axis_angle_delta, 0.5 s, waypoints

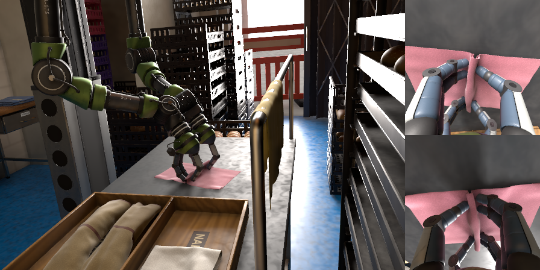R 350 -87 16, -1 0 -100, -96 27 1, 12, tips 0 -14 143, 12 15 145, -12 15 145. L 376 13 16, -1 0 -100, 97 -26 -1, 12, tips 0 14 143, 12 -15 145, -12 -15 145. Base. Camera 717 -1063 470, -29 91 -29, 96 28 -8

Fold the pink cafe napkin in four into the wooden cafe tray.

right position: -0.1 -0.1 -0.1; rotation: -0.11 0.30 0.95 0.6; gripper: 1.3; thumb: 0.0 0.0 0.1; index: 0.0 0.0 0.0; middle: 0.0 -0.1 0.0
left position: 0.0 0.0 0.0; gripper: 1.3; thumb: 0.0 -0.1 0.1; index: 0.0 0.1 0.0; middle: 0.0 0.1 0.1
base: 0.0 0.0 0.0
